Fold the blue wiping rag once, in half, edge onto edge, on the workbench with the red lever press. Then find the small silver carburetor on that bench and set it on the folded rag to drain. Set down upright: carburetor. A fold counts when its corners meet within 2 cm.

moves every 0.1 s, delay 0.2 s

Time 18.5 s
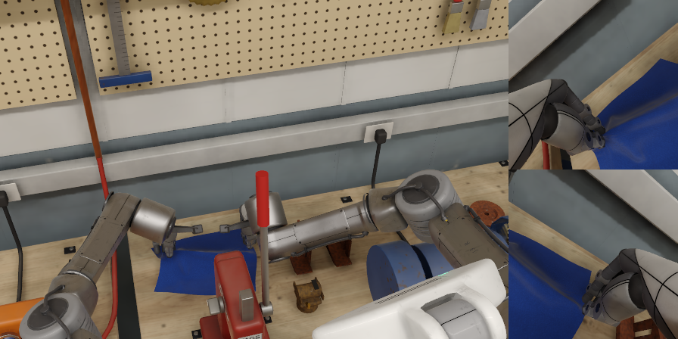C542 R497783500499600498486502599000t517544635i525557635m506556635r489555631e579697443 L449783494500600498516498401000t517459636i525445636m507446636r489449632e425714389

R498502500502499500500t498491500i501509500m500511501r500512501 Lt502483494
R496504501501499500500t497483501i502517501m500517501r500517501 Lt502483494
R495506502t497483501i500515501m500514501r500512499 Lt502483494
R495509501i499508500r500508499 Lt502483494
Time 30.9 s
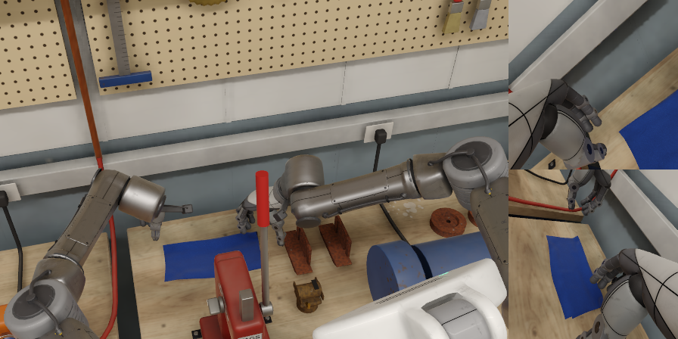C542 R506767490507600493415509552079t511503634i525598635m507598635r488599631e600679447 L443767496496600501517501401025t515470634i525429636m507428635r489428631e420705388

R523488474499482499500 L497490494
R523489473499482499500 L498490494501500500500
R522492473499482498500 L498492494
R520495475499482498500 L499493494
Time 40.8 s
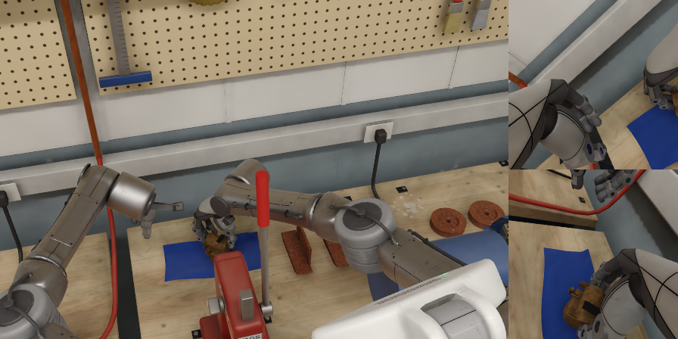C542 R478783500512599491414515549053t513514634i525582635m507583635r489576631e551702431 L439761492496600501517502401025t515470634i525429636m507428635r489428631e415702384

Rt499496500i500506500m500505500r500507500
Rt499493500i500509500m500508500r500513500
Rt499493500i500510500m500510500r500515500
Rt499496500m500506500r500512500
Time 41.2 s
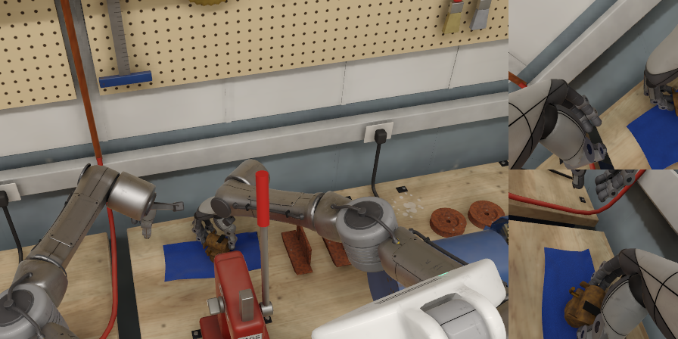C542 R478784500512599491414515548060t512511634i525587635m507587635r489581631e551702431 L439761492496600501517502401025t515470634i525429636m507428635r489428631e415702384

Rt500499500m500503500
hold
R503493496
R503487497
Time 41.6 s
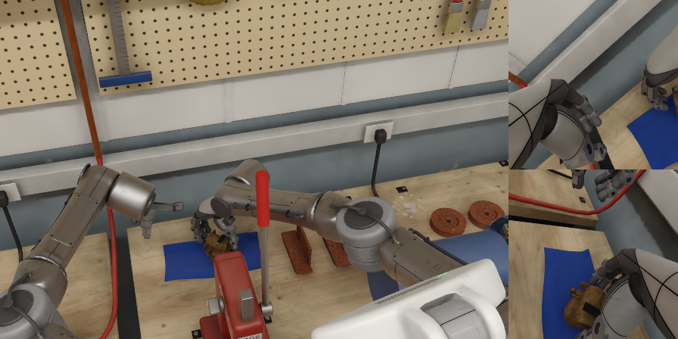C542 R478783500512599491414515548073t511506634i525595635m507595635r489596632e551702431 L439761492496600501517502401025t515470634i525429636m507428635r489428631e415702384

R502478497
R501471497
R501465498t500499500i500502500m500502500r500502500
R501460497500499501500t500500501i500501500m499500500r500501500
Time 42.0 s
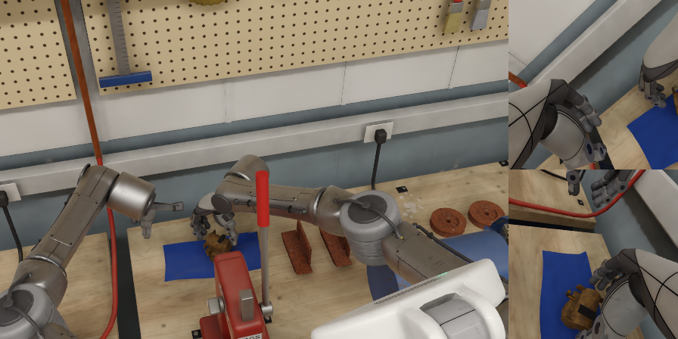C542 R477777500512599492414515549073t511506634i525595635m507595635r489596632e555696435 L439761492496600501517502401025t515470634i525429636m507428635r489428631e415702384

R501457496t500497500i500503500m500503500r500503500e508473506
R502456497t500499500i500501500m500501500r500501500e505473504
R502462497t500497500i500503500m500503500r500503500e501479501
R502471497
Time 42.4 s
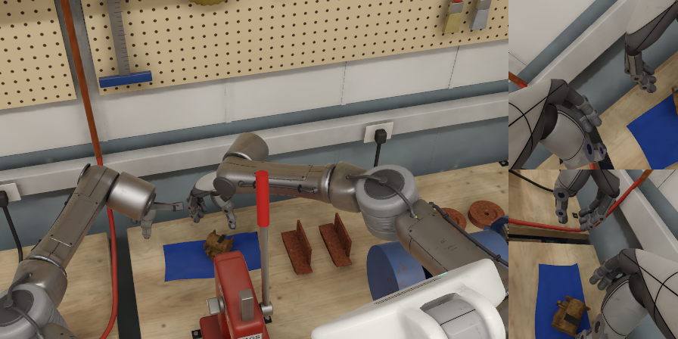C542 R477761500512599492413514548077t511505634i525597635m506597635r488598632e560683439 L439761492496600501517502401025t515470634i525429636m507428635r489428631e415702384

R502482498m500502500
R503494497
hold
hold
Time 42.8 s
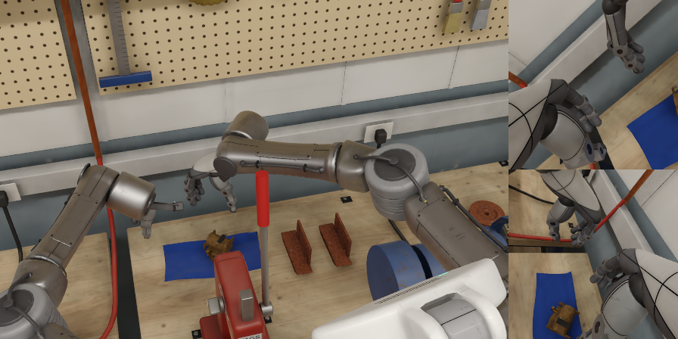C542 R477751500512599492413514548081t511502634i525599636m506600635r488600632e562678439 L439761492496600501517502401025t515470634i525429636m507428635r489428631e415702384

hold
hold
R502498497
R503498496
hold
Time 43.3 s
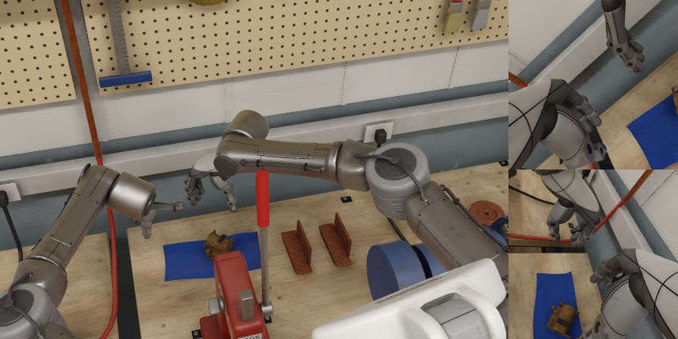C542 R477751500512599492413514548081t511502634i525599636m506600635r488600632e562678439 L439761492496600501517502401025t515470634i525429636m507428635r489428631e415702384

hold
hold
hold
hold
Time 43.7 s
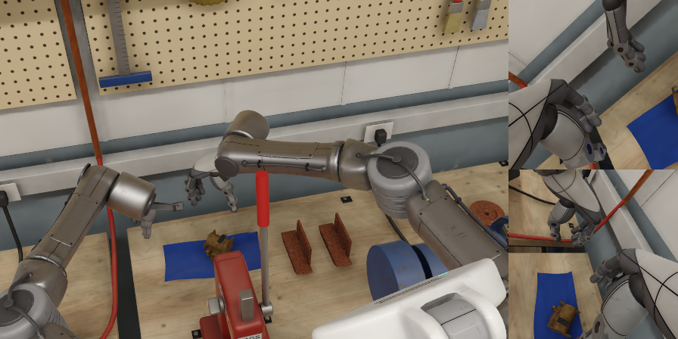C542 R477751500512599492413514548081t511502634i525599636m506600635r488600632e563678440 L439761492496600501517502401025t515470634i525429636m507428635r489428631e415702384

hold
hold
hold
hold
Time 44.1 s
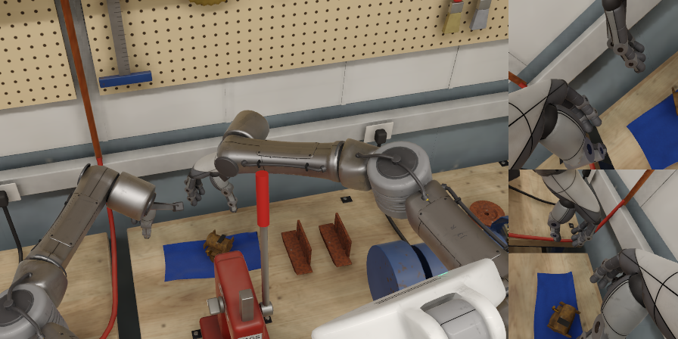C542 R477751500512599492413514548081t511502634i525599636m506600635r488600632e563678440 L439761492496600501517502401025t515470634i525429636m507428635r489428631e415702384

hold
hold
hold
hold
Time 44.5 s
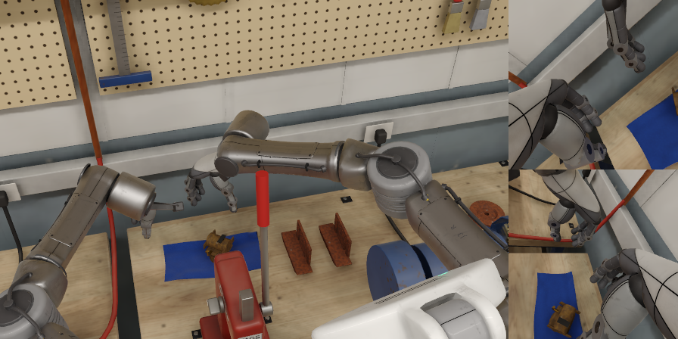C542 R477751500512599492413514548081t511502634i525599636m506600635r488600632e563678440 L439761492496600501517502401025t515470634i525429636m507428635r489428631e415702384

done
